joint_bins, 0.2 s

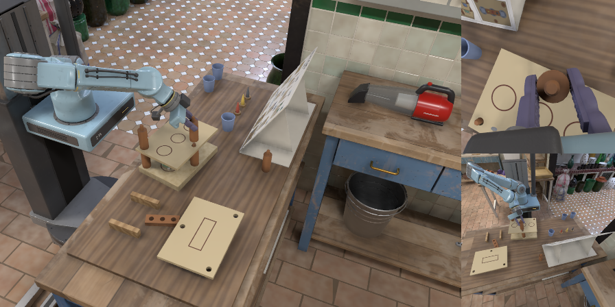R joints 67 58 86 123 -106 40 37, 572 -32 219, 61 28 -74, 41 -91 -1, 29. Torso joints 513. Base. Camera 1038 -972 1049, -25 69 -68, 93 37 4

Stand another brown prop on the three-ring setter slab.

126 132 124 129 125 127 130 76 128 128 128 128
